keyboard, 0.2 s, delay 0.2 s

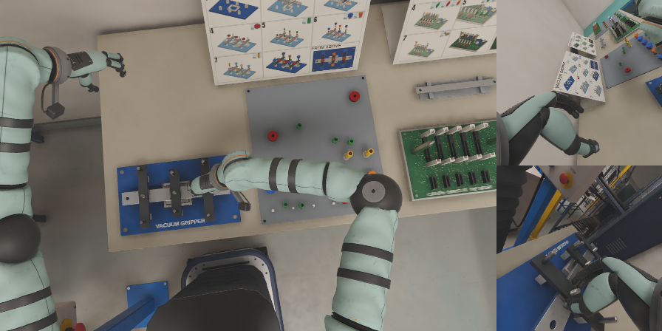R -116 989 105, 0 100 1, -99 0 -12, 24, tips 13 20 105, 20 56 106, 6 57 106. L -300 746 311, 0 100 0, -79 0 -62, 50, tips 13 -8 105, 20 -71 106, 5 -71 106. Base. Camera 1042, 0 99 17, 100 0 0

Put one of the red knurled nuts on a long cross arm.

R> r33 z20 thumb 0 -1 0 index 0 1 0 middle 0 2 0
